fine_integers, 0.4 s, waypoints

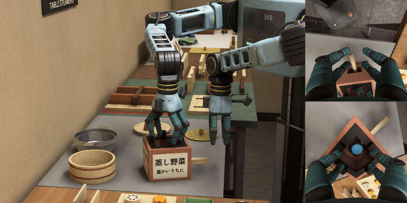R 468 19 966, 1 -1 -100, -44 90 -1, 56, tips 18 -36 131, 19 36 131, -19 35 131, -19 -36 131. L 333 90 961, 0 0 -100, 51 86 0, 26, tips 19 21 131, 19 -21 131, -19 -21 131, -19 21 131. Base. Camera 1153 1245 1471, -44 -85 -27, -89 46 -1
46826,1933,96609,-7073,30549,-122,5590,1812,-3618,13078,1857,3592,13080,-1857,3548,13088,-1857,-3608,13117,33325,9030,96118,8262,30273,22,2576,1856,2112,13073,1857,-2084,13110,-1857,-2131,13130,-1857,2109,13113,0,0,0

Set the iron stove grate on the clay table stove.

46887,1939,97680,-7060,30514,-227,7119,1805,-4363,13075,1857,4378,13079,-1857,4334,13088,-1857,-4393,13118,33434,8924,96069,8186,30261,-13,2608,1856,2057,13077,1857,-2104,13110,-1857,-2117,13131,-1857,2119,13107,6,-2,0
